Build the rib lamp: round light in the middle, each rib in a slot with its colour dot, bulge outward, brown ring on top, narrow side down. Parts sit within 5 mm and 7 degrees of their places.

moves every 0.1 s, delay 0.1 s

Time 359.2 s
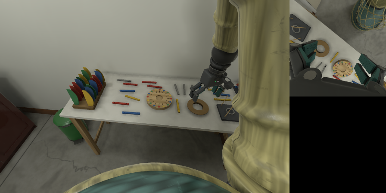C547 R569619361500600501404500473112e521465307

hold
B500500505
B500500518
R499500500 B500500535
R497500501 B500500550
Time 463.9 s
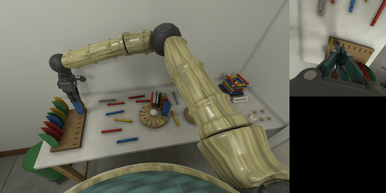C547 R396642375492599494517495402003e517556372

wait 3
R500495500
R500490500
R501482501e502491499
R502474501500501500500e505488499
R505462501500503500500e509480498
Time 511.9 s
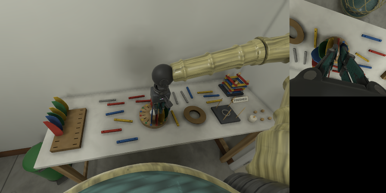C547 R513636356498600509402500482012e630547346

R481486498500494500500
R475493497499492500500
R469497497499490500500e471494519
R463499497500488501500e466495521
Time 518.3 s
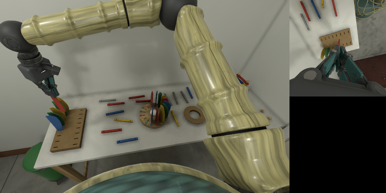C547 R400599347490599500455496411002e524528366

R548499513500539499500e542478496
R549500513501539499500e541478493
R550499514501539499500e540480491
R550499514500539499500e540481490
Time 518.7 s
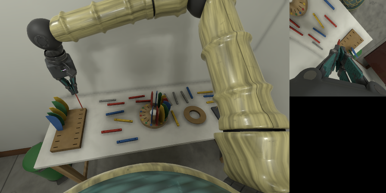C547 R424599353493599507410496456002e548517364

R549499513500540499500e538482490
R549499513500540499500e537484489
R550500514500539499500e537485487
R550500514500539498500e536487486
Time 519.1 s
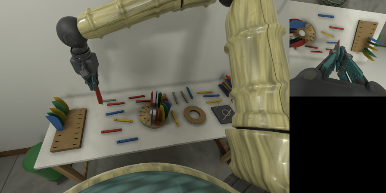C547 R443599359497600509400497507002e561511360

R549499513500539498500e535488486
R547499513500538499500e535490486
R545499512500536499500e533492486
R542500511499533499500e530494487
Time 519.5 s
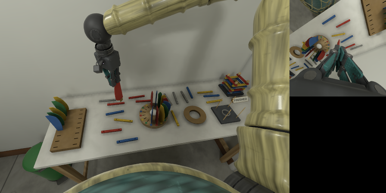C547 R464598365504600508421498561002e578506354

R537500510499530499500e527495488
R531502509500526499500e522497490
R527506507500522499500e518500492
R523513506500518499500e514503495
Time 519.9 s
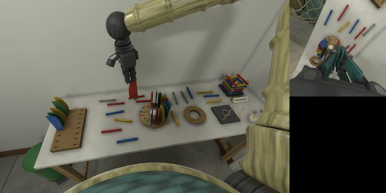C547 R482599370508600504460499592002e592505348

R518522505500515500500e510506500
R513533504500511500500e504510506
R510541502500507499500e499514510
R506545501500504500500e495516512
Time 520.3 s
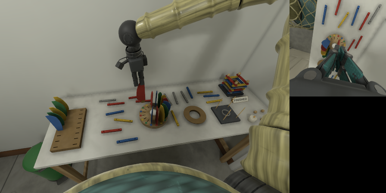C547 R490611372509600502480500598002e594509350

R502544501500502500500e492517514
R500538500e491515513
R499530499e493512510
R500520499e496508507
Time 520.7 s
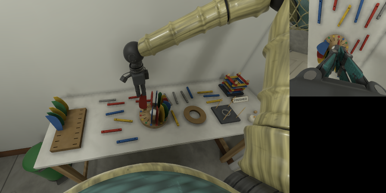C547 R491627373509600501483501599002e591514355

R500512499
hold
hold
R500499500
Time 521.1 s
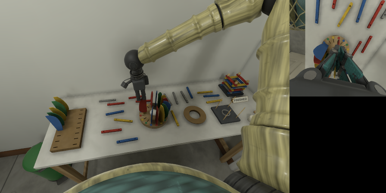C547 R491634372509600501483500598002e590517357

hold
hold
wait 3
R497502499
R495504498
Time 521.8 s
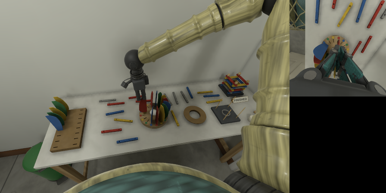C547 R491634372509600501483500598002e589517357

R496505499
R499505500
R500505500
R500505500
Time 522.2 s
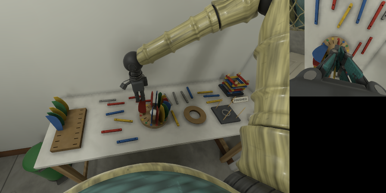C547 R490636372509600501483500598002e588517358

R500505500
R500504499
R500507499
R500510500e501508504
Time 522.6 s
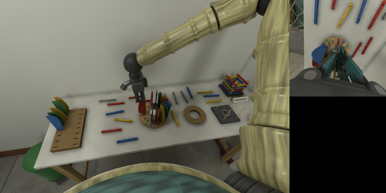C547 R490637372509600502483500598002e587518359

R501513500500500501500
R501516500
R502519500
R503521500
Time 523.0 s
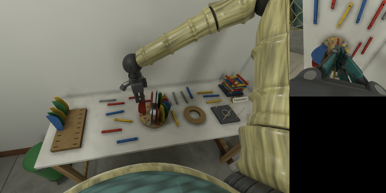C547 R489638373510599503482499598003e586518360

R503521501
R504518501
hold
R504516500
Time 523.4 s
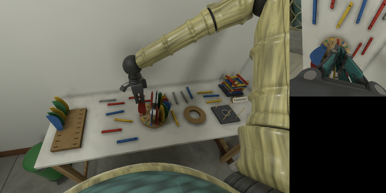C547 R489639373509600503482499598003e586519360

hold
hold
R503516500
hold
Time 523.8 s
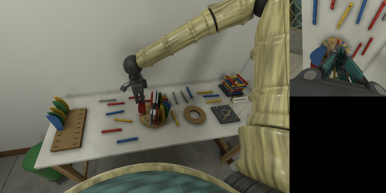C547 R489639373509600503483499598002e586519360

R503515500
R504513501
R504510501
R503504500
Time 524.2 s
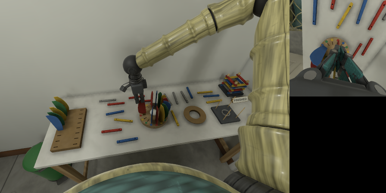C547 R489639373509600502482499598002e587519360

R503499500e504501499
R502495500e503500499
R500492499
R499493499
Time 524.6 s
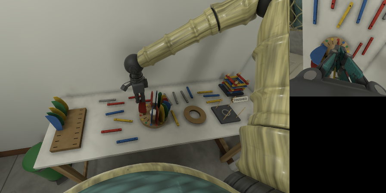C547 R490637372509600502482500598002e588518358

hold
hold
hold
hold
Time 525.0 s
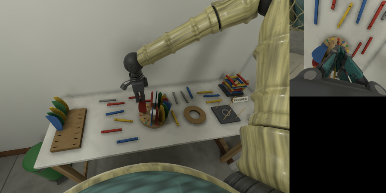C547 R490636372509600502483500598002e588518358

hold
hold
R500500500
hold
